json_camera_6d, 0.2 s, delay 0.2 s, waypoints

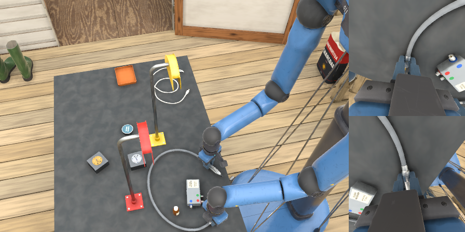R 151 213 1519, 1 60 80, 71 -57 41, 17. L 153 417 1366, 1 59 80, -59 -64 48, 14. Base. Camera 1363, -1 -60 -80
{"right": {"position": [0.151, 0.213, 1.519], "rotation": [-0.704, -0.566, 0.430, 0.710, -0.571, 0.412], "gripper": 0.017}, "left": {"position": [0.153, 0.417, 1.366], "rotation": [-0.805, 0.481, -0.346, -0.593, -0.644, 0.484], "gripper": 0.014}, "base": [0.000, 0.000, 0.000]}

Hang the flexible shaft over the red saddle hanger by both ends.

{"right": {"position": [0.151, 0.195, 1.495], "rotation": [-0.703, -0.566, 0.430, 0.711, -0.569, 0.413], "gripper": 0.000}, "left": {"position": [0.153, 0.399, 1.342], "rotation": [-0.805, 0.482, -0.345, -0.593, -0.643, 0.485], "gripper": 0.000}, "base": [0.001, 0.000, -0.001]}
